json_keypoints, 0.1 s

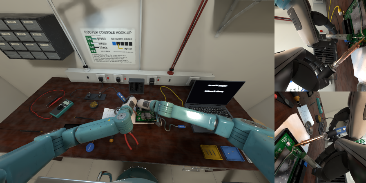R 526 -10 817, 57 2 -82, 23 96 18, 11, tips 16 34 124, 21 60 127, 4 60 126. L 509 97 865, 58 51 -63, -76 61 -21, 16, tips 15 -30 124, 24 -60 126, 7 -61 125. Base. Head 3 47. Camera 155 5 1344, 68 4 -73, 6 -100 0
{"right": {"points": [457.6, -12.2, 915.1, 522.8, -25.2, 814.1, 529.8, 4.4, 819.5], "thumb": [15.9, 34.2, 124.3], "index": [21.0, 60.3, 126.7], "middle": [4.3, 60.1, 125.8]}, "left": {"points": [439.4, 35.9, 940.8, 495.5, 108.5, 861.3, 523.0, 86.4, 868.8], "thumb": [15.1, -29.8, 123.7], "index": [24.2, -60.2, 125.6], "middle": [6.6, -61.5, 125.1]}, "base": [0.0, 0.0, 0.000], "head": [0.060, 0.815]}

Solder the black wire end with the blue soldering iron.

{"right": {"points": [463.0, -12.6, 919.8, 529.5, -20.5, 819.7, 534.1, -1.3, 823.2], "thumb": [17.3, 50.2, 118.9], "index": [20.5, 51.0, 123.9], "middle": [4.5, 55.3, 123.9]}, "left": {"points": [439.4, 35.8, 941.0, 501.1, 104.0, 863.1, 517.5, 90.9, 867.6], "thumb": [17.5, -56.7, 113.1], "index": [21.5, -45.8, 120.4], "middle": [5.5, -47.9, 118.9]}, "head": [0.058, 0.815]}
